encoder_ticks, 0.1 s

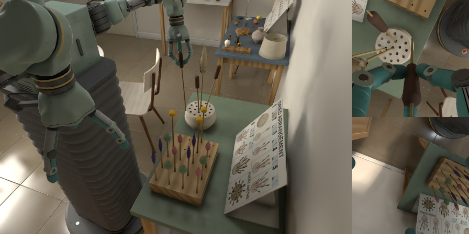R joints 118 53 -92 107 -115 131 99, 431 -281 498, 0 0 -100, 0 100 0, 142, tips 0 -82 147, 71 41 147, -71 41 147. L joints 108 84 -98 135 -114 98 -99, 350 343 364, 19 -16 -97, -51 -86 5, 13, tips 0 16 145, 11 -7 144, -12 -7 144. Torso joints 480. Base. Camera 761 -485 862, -36 66 -66, 89 45 -4
3389,2650,997,3266,739,3533,3179,142,0,-82,147,71,41,147,-71,41,147,3272,3006,938,3581,750,3161,917,13,0,16,145,11,-7,144,-12,-7,144,480,0,0,2048

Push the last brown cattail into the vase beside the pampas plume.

3389,2648,995,3264,739,3532,3177,142,0,-82,147,71,41,147,-71,41,147,3255,3074,934,3520,721,3163,845,0,0,8,141,1,-1,139,-1,-1,138,480,0,0,2048
